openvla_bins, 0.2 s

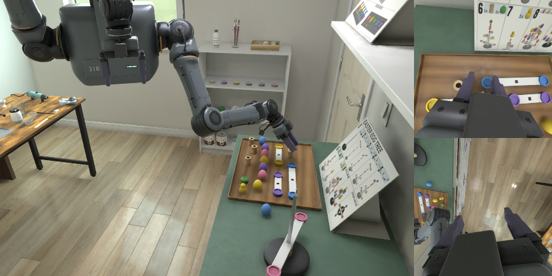R -244 -175 939, 1 88 48, -99 9 -14, 94. L 393 36 1405, 59 79 15, -39 44 -81, 41. Base. Camera 816, -1 -88 -48

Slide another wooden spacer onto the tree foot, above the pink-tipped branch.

128 128 128 128 128 128 255 127 117 152 128 112 116 111 128 128 128
